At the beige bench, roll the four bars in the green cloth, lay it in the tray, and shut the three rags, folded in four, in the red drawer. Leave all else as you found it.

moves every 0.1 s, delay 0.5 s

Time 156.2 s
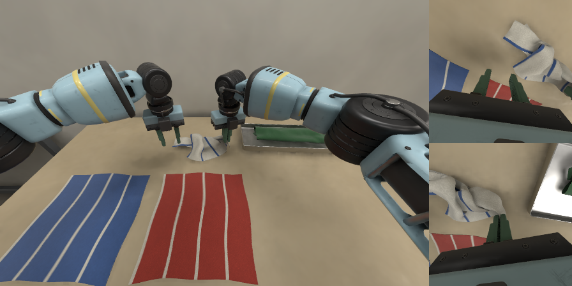C543 R512595356500600500594500534003e565537301 L460587345500600500596500530040e403538293 E500543

R500500500499502506500 L509505501500508500500
R500501500500502507500 L511505501500510500500
R500501500500502508500 L512506501500510500500
R501500500499502508500 L512506501500510500500
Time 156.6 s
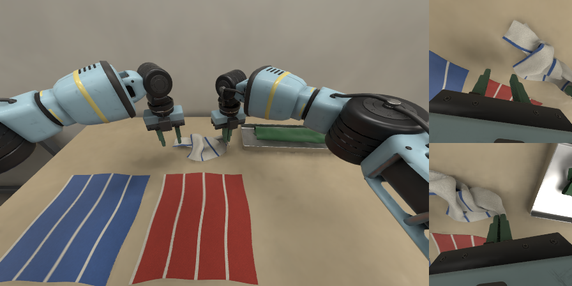C543 R512595356498600500594502534003e566538300 L461588345500600500596500527043e404538294 E500543

R500500500499502508500 L512506501500510500500
R500500500499502508500 L512506501500510500500
R500500500499502508500 L512506501500510500500
R500500501499503508500 L511506501500510500500
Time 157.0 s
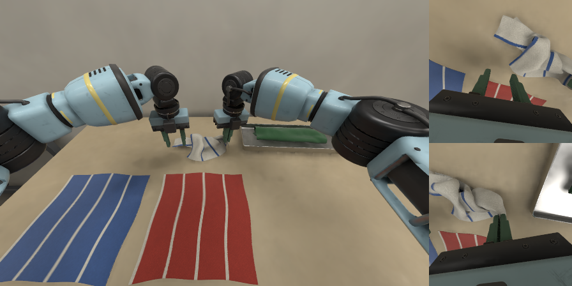C543 R512595356488599500594512531003e571539300 L466590345500600500599500514043e407539295 E500543

R500500500499503508500 L511507501500510500500
R500499500499502509500 L513510500500510500500
R500499500499502509500 L514514500500510500500
R500500500499502508500 L514520500500509500500
